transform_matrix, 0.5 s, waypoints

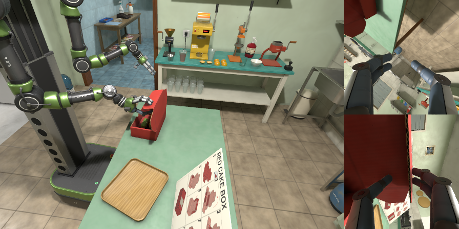R 569 -20 970, 100 0 7, -7 0 100, 40, tips 0 -29 145, 12 29 147, -12 29 147. L 456 417 962, 73 -23 -64, -23 80 -55, 40, tips 0 29 146, 12 -28 147, -12 -28 147. Base. Camera 822 -775 1534, -13 78 -61, 98 20 4
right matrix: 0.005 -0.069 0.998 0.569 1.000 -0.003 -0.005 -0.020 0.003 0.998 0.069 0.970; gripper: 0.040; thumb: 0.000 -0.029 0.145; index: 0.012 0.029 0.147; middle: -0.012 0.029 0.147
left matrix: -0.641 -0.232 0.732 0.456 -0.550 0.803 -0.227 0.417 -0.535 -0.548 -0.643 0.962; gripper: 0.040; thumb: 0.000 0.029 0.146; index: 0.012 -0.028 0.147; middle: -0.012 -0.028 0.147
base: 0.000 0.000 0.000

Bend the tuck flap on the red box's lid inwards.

right matrix: 0.009 -0.018 1.000 0.525 0.989 -0.150 -0.012 -0.049 0.150 0.989 0.016 1.001; gripper: 0.034; thumb: 0.000 -0.029 0.146; index: 0.012 0.023 0.146; middle: -0.012 0.023 0.145
left matrix: -0.362 -0.530 0.767 0.504 -0.929 0.140 -0.342 0.342 0.074 -0.836 -0.544 0.961; middle: -0.012 -0.028 0.146
